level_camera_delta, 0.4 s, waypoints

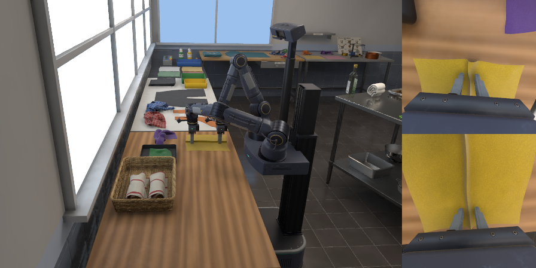R 142 892 1997, 0 100 0, -3 0 100, 26. L -40 892 1990, 0 100 0, -3 0 100, 25. Base. Camera 905, 1 39 92, 100 -2 0

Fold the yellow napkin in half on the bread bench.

R500502501500500500495 L500503500500500500493 B500500500
